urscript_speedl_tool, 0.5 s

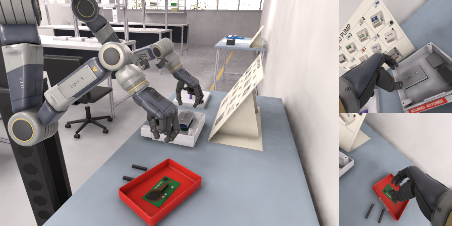R -16 310 532, 0 100 0, 94 0 -33, 16, tips 15 31 124, 24 62 126, 6 62 125, -10 40 66, -22 39 60. L 78 343 853, 0 100 0, -95 0 32, 46, tips 15 -16 125, 24 -78 126, 7 -77 126, -10 -40 66, -22 -39 59. Base. Camera 447, 0 42 91, 100 -1 0

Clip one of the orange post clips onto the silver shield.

speedl(in_tool([0.001, 0.000, 0.000, 0.00, 0.00, 0.00]), a=5) # right
rq_move(212) # right
set_thumb([0.000, 0.000, 0.000]) # right
set_index([0.000, 0.000, 0.000]) # right
set_middle([0.000, 0.000, 0.000]) # right
set_ring([0.000, 0.000, 0.000]) # right
set_little([0.000, 0.000, 0.000]) # right
speedl(in_tool([-0.155, -0.062, 0.067, 0.04, -0.01, 0.02]), a=5) # left
rq_move(180) # left
set_thumb([0.000, -0.011, 0.000]) # left
set_index([0.000, 0.017, 0.000]) # left
set_middle([0.000, 0.011, 0.000]) # left
set_ring([0.000, 0.000, 0.000]) # left
set_little([0.000, 0.000, 0.000]) # left
set_base([0.000, 0.000, 0.000])
